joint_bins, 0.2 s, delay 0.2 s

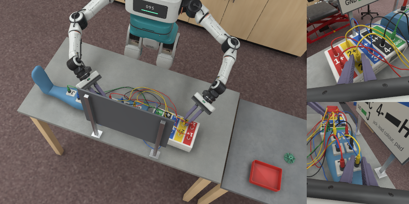R joints 80 27 -75 51 -59 51 -56, 715 -75 140, 39 75 -53, 89 -46 0, 19. L joints 62 62 -62 73 -71 41 -41, 675 367 96, 69 -45 -57, -55 -83 0, 20. Torso joints 315. Base. Camera 1360 262 1449, -48 -6 -87, -26 96 8

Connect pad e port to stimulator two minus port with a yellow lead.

133 146 128 150 127 131 138 80 130 148 133 147 132 135 135 79 128 128 128 128
